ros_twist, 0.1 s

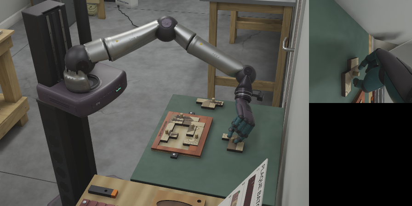R 639 148 32, -29 -59 -76, 87 -49 5, 14, tips 15 27 124, 15 67 126, 6 44 74, -10 40 66, -21 39 60. Base. Camera 1142 -951 982, -51 66 -55, 81 59 -5

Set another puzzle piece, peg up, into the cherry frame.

twist: {linear: {x: 0.000, y: 0.000, z: 0.000}, angular: {x: 0.00, y: 0.00, z: 0.00}}
gripper: {position: 0.014}
thumb: {thumb_x: 0.000, thumb_y: 0.000, thumb_z: 0.000}
index: {index_x: 0.000, index_y: 0.000, index_z: 0.000}
middle: {middle_x: 0.000, middle_y: 0.000, middle_z: 0.000}
ring: {ring_x: 0.000, ring_y: 0.000, ring_z: 0.000}
little: {little_x: 0.000, little_y: 0.000, little_z: 0.000}
cmd_vel: {linear: {x: 0.000, y: 0.000}, angular: {z: 0.00}}
